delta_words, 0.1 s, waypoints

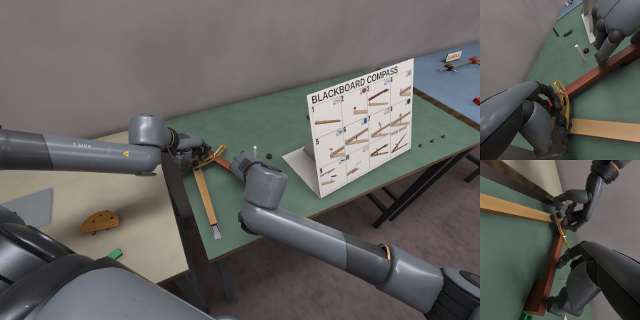R 33 522 401, 34 84 42, -70 -8 71, 36, tips 17 11 123, 27 82 125, 6 44 75, -13 40 67. L -139 534 458, 0 100 -1, -56 -1 -83, 16, tips 17 -24 108, 26 -69 109, 6 -44 75, -13 -40 66. Base. Head 25 49. Camera 572, 0 75 66, 100 0 0

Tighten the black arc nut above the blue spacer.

R right 2 down 12 away 1 tipnear 1 close 2t507503501i500500500m500500500r500500500 L left 3 ccw 38 open 1t500500499i500500499m500500500r500500499 B500500500 E496500
